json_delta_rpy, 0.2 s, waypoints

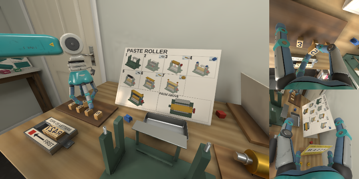R 419 -253 310, 47 75 -47, 83 -55 -5, 126, tips 0 -73 123, 72 0 123, 0 72 123, -72 0 123. L 426 345 71, -10 -13 -99, 83 -55 -1, 24, tips 0 17 123, 88 0 116, 0 -20 122, -88 0 116. Camera 162 32 295, 84 31 -44, 35 -94 0

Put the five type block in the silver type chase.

{"right": {"position": {"x": 0.0, "y": -0.2, "z": 0.0}}, "left": {"position": {"x": -36.2, "y": 19.2, "z": -0.3}, "rotation": {"roll": 0.0, "pitch": 0.0, "yaw": 8.5}, "grip": 0.07, "thumb": {"thumb_x": 0.0, "thumb_y": -6.5, "thumb_z": -2.7}, "index": {"index_x": -5.1, "index_y": 0.0, "index_z": 3.2}, "middle": {"middle_x": 0.0, "middle_y": 9.5, "middle_z": -3.8}, "ring": {"ring_x": 1.9, "ring_y": 0.0, "ring_z": 1.6}}}
